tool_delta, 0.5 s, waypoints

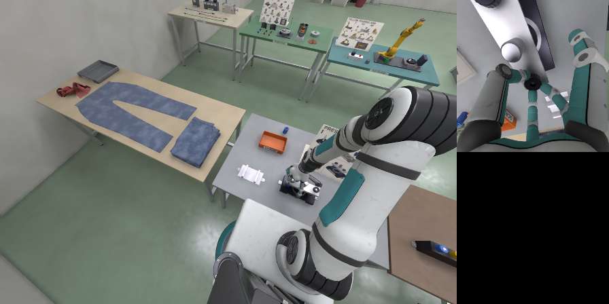R 370 827 312, 0 100 0, -98 0 22, 26, tips 0 -21 145, 89 -29 145, 12 18 145, -13 17 144, -90 -29 145. Base. Camera 1790, 0 86 51, 100 0 0

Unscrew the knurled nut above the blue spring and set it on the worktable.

R501500500500500387485t500503499i500500500m499497499r502499500l500500500 B500500500
